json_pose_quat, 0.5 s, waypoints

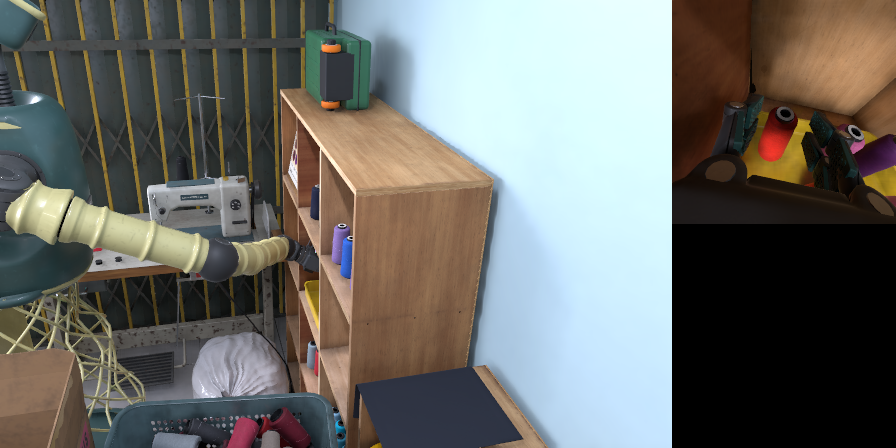R 947 227 119, 90 -3 -44, -3 -100 0, 62. Base. Camera 614 -1480 1108, 16 89 -42, 99 -17 2
{"arm": {"position": [0.947, 0.227, 0.119], "rotation": [0.007, 0.848, -0.015, 0.529], "gripper": 0.062}, "base": [0.000, 0.000, 0.000]}

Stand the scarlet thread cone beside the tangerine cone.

{"arm": {"position": [0.966, 0.227, 0.104], "rotation": [0.006, 0.848, -0.013, 0.529]}}
